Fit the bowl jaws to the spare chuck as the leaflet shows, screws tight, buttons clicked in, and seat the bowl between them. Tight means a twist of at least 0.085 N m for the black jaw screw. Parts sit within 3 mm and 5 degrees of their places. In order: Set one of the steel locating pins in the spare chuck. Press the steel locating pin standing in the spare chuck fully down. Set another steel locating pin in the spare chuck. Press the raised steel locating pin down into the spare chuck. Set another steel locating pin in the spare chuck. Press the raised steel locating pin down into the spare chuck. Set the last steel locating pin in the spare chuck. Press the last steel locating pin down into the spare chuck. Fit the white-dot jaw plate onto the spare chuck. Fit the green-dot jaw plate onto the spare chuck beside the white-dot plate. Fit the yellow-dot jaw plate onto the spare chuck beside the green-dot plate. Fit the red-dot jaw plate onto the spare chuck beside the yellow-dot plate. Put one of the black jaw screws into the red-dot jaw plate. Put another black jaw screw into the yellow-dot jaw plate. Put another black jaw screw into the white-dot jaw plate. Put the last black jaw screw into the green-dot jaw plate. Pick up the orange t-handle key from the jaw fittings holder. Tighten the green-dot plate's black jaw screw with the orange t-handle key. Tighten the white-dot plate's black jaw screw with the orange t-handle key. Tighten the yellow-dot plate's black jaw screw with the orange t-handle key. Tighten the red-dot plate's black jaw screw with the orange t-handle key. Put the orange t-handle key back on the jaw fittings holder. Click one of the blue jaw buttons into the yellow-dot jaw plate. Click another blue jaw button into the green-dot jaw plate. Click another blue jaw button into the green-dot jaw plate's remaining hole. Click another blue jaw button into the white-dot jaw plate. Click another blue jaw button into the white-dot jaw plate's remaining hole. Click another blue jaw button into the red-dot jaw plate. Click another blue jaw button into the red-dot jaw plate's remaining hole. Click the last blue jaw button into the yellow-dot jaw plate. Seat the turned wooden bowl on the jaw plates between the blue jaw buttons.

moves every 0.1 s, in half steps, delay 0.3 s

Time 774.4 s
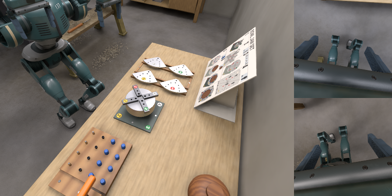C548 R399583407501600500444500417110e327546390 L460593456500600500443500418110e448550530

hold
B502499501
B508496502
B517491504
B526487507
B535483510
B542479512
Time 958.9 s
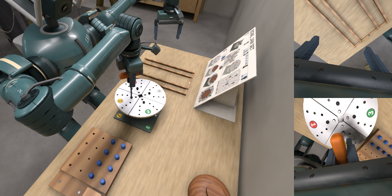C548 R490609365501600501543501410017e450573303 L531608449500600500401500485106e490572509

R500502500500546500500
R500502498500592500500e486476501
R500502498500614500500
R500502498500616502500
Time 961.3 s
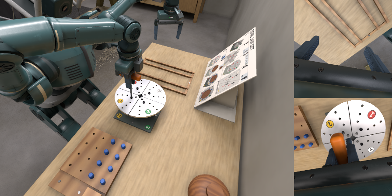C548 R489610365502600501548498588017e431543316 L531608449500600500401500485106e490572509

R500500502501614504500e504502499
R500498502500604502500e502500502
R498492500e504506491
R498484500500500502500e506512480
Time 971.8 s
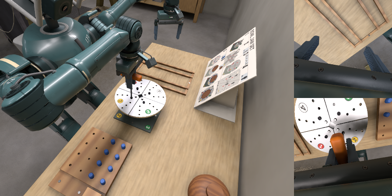C548 R490611365501600501452501412017e446568303 L531608449500600500401500485106e490572509

R498502498500608500500
R498502500500608502500e484470512
R498502500500606502500
R498502500500606502500
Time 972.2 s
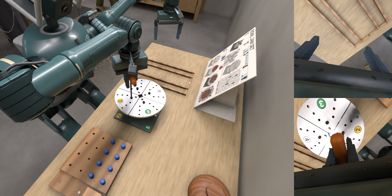C548 R490611364501600501405502470017e443562304 L531608449500600500401500485106e490572509

R498502500500608500500e483468516
R498502500500608500500
R498500500500608502500
R498500500500608502500e480468523
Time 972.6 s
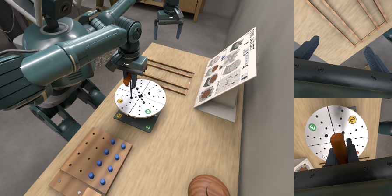C548 R489611364501600501411500545017e440556306 L531608449500600500401500485106e490572509

R498500500500608502500
R498500502500606500500
R498500502500606502500e482466530
R498500502500608502500
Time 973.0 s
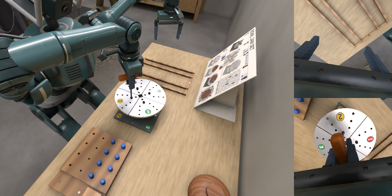C548 R489611364501600501468499595017e436550310 L531608449500600500401500485106e490572509

R498500502500604502500
R498500502500584502500
R498500500500564502500
R500500500500552502500
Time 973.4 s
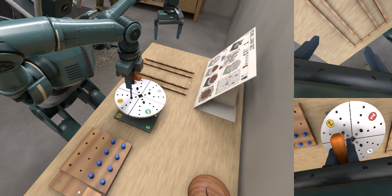C548 R489611365502600501542498591017e432543316 L531608449500600500401500485106e490572509

R500500500500546502500e499498506
R498500500500530502500
R498500500
hold
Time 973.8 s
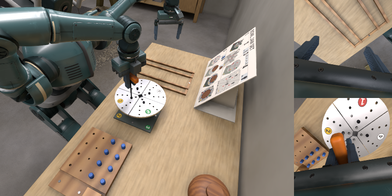C548 R489611365501600501578498562017e429539320 L531608449500600500401500485106e490572509

hold
R498488500500490500500
R498480500500472500500
R498474500500436500500
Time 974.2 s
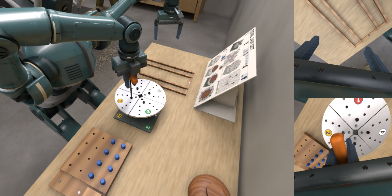C548 R489611365501600501583498555017e429539321 L531608449500600500401500485106e490572509

R500482500500404502500
R505490503500386502500
R506498507498384500500
R507500515498384500500
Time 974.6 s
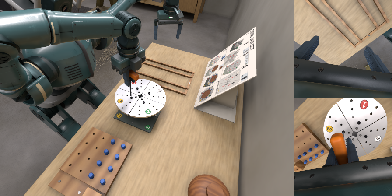C548 R489607365501600501562499578017e430540318 L530608449500600500401500485106e490572509

R510500520500384500500e536530494
R513500524500382500500e535528501
R514500526500382500500e538528504
R514500528500382500500e539530508
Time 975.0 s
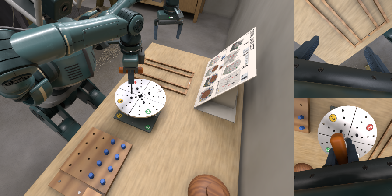C548 R490606367499600500484500599017e436548313 L531608449500600500401500485106e490572509

R514502528500384500500e537530511
R514502526500384500500e535530511
R513500524500384500500e533530509
R510500518500382500500e530530506
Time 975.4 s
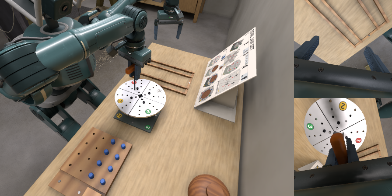C548 R493606372500600500416500554017e444554314 L531608449500600500401500485106e490572509

R507500513500382500500e525530501
R504500507500384502500e520530498
R501502504500384502500e515530495
R500504500500382500500
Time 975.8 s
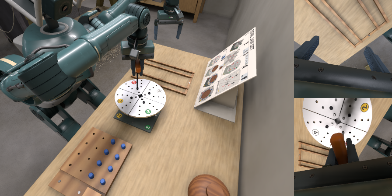C548 R495607377501600500404501473017e451560316 L531608449500600500401500485106e490572509

R500506500502390500500
R500504500500430502500
R500502500500472502500
hold
